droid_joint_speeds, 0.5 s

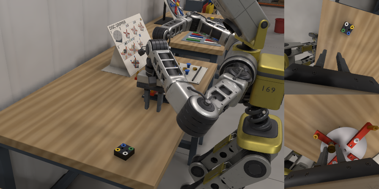R joints 103 21 -95 102 -78 87 -150, 398 -32 114, 0 0 -100, 77 -64 0, 24. L joints 103 82 -80 131 -73 106 -38, 294 312 164, 0 0 -100, 100 1 0, 33. Torso joints 337. Base. Camera 12 1158 662, 32 -83 -45, -92 -38 5

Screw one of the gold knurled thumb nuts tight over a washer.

[-0.02, -0.01, -0.02, 0.00, -0.03, -0.02, 0.01, 1.00, 0.00, 0.00, 0.00, 0.00, 0.00, 0.00, 0.00, 0.70, 0.000, 0.000, 0.000, 0.000]
